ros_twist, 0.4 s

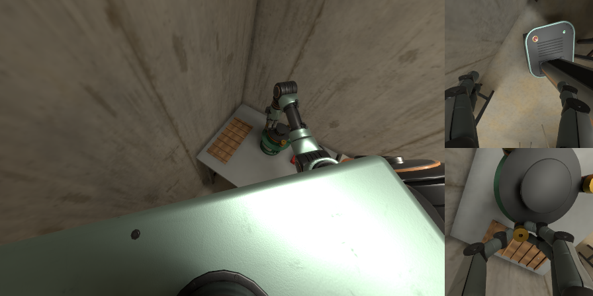R 510 -368 194, 0 1 -100, -97 25 0, 16, tips 0 -16 144, 12 16 146, -12 18 146. L 70 275 53, 0 0 -100, -27 -96 0, 126, tips 0 75 146, 12 -74 147, -12 -74 147. Base. Camera 111 -15 867, 42 -10 -90, -23 -97 0

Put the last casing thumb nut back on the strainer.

right_twist: {linear: {x: -0.004, y: -0.002, z: -0.001}, angular: {x: 0.00, y: 0.00, z: -1.17}}
right_gripper: {position: 0.001}
right_thumb: {thumb_x: 0.000, thumb_y: 0.000, thumb_z: 0.000}
right_index: {index_x: 0.000, index_y: 0.000, index_z: 0.000}
right_middle: {middle_x: 0.000, middle_y: -0.003, middle_z: -0.002}
left_twist: {linear: {x: -0.001, y: 0.000, z: 0.000}, angular: {x: 0.00, y: 0.00, z: 0.00}}
left_gripper: {position: 0.126}
left_thumb: {thumb_x: 0.000, thumb_y: 0.000, thumb_z: 0.000}
left_index: {index_x: 0.000, index_y: 0.000, index_z: 0.000}
left_middle: {middle_x: 0.000, middle_y: 0.000, middle_z: 0.000}
cmd_vel: {linear: {x: 0.000, y: 0.000}, angular: {z: 0.000}}
